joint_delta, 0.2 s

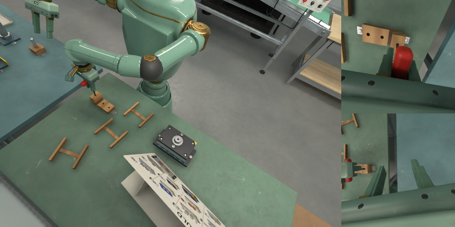R joints 102 64 -66 123 -132 116 9, 465 -273 311, 46 8 -88, 18 -98 0, 51. L joints 99 0 -95 79 -119 103 45, 464 -66 128, 0 0 -100, -3 -100 0, 20. Torso joints 323. Base. Camera 772 482 798, -52 -20 -83, -54 83 14

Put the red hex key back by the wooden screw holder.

L495501498502497495503481 B500500500
